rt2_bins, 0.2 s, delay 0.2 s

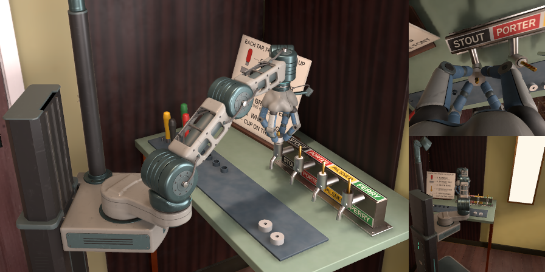R 503 290 156, 0 0 -100, -45 -89 0, 31, tips 0 -25 157, 25 0 156, 0 25 157, -25 0 156. Base. Camera 382 -1356 1011, -6 88 -46, 100 6 -2

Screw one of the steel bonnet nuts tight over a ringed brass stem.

0 128 128 124 128 128 128 229 128 128 128 128 128 128 128 128 128 128 128 128 128 128 128
